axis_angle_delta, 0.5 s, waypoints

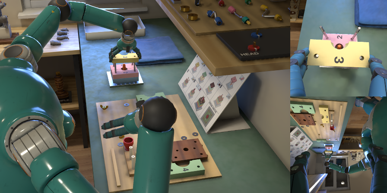R 302 -243 332, 8 76 -64, -100 10 -1, 126, tips 0 -75 146, 12 74 147, -12 74 147. L 573 543 141, 8 52 -85, 97 -22 -4, 125, tips 0 73 146, 12 -69 146, -12 -69 146. Base. Camera 27 -945 877, 34 78 -52, 91 -40 0

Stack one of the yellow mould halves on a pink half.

right position: 0.0 0.0 0.0; thumb: 0.0 0.0 0.0; index: 0.0 0.0 0.0; middle: 0.0 0.0 0.0
left position: 0.1 -0.1 -1.1; rotation: -0.03 -0.48 -0.88 0.1; gripper: 11.0; thumb: 0.0 -3.5 0.6; index: 0.0 2.8 0.4; middle: 0.0 3.1 0.4
base: 0.0 0.0 0.0
